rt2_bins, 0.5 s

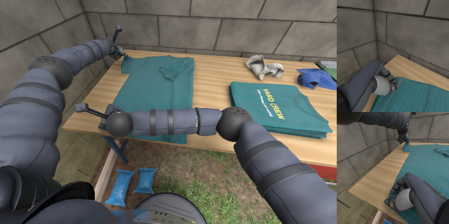R 355 360 814, -15 63 -76, 97 24 0, 8, tips 16 29 125, 15 61 126, 7 44 75, -10 40 66, -21 39 59. L 816 479 851, 57 -33 -75, -50 -87 0, 0, tips 17 -39 125, 16 -52 126, 6 -45 63, -10 -43 56, -22 -42 51. Base. Head 15 50. Camera 124 20 1247, 62 17 -77, 26 -97 0

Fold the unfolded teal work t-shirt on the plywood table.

0 132 129 128 128 128 128 255 128 134 128 129 121 128 128 128 128 128 128 128 128 128 128 128 128 128 128 128 128 255 128 128 128 128 128 128 128 128 128 128 128 128 128 128 128 128 128 128 128 128
